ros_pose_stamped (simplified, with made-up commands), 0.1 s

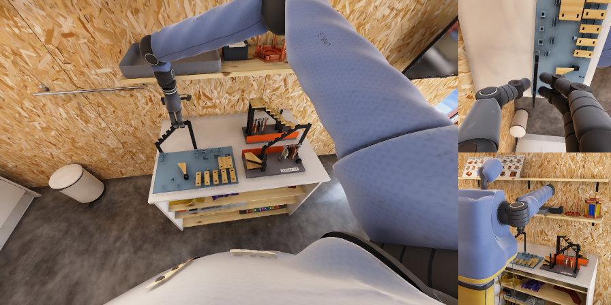R 816 147 268, 4 1 -100, -100 1 -4, 15, tips 0 -19 176, 15 19 178, -15 18 178. Head -9 52. Camera 133 -13 841, 61 -9 -79, -15 -99 0
pose: {position: {x: 0.8164, y: 0.1467, z: 0.2678}, orientation: {x: -0.702, y: 0.712, z: -0.013, w: 0.019}}
gripper: {position: 0.0152}
thumb: {thumb_x: 0.0000, thumb_y: -0.0192, thumb_z: 0.1761}
index: {index_x: 0.0152, index_y: 0.0186, index_z: 0.1781}
middle: {middle_x: -0.0152, middle_y: 0.0184, middle_z: 0.1779}
head: {pan: -0.149, tilt: 0.900}

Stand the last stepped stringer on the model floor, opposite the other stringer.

pose: {position: {x: 0.8167, y: 0.1469, z: 0.2674}, orientation: {x: -0.702, y: 0.712, z: -0.012, w: 0.019}}
gripper: {position: 0.0108}
thumb: {thumb_x: 0.0000, thumb_y: -0.0162, thumb_z: 0.1761}
index: {index_x: 0.0152, index_y: 0.0146, index_z: 0.1781}
middle: {middle_x: -0.0152, middle_y: 0.0144, middle_z: 0.1779}
head: {pan: -0.148, tilt: 0.900}
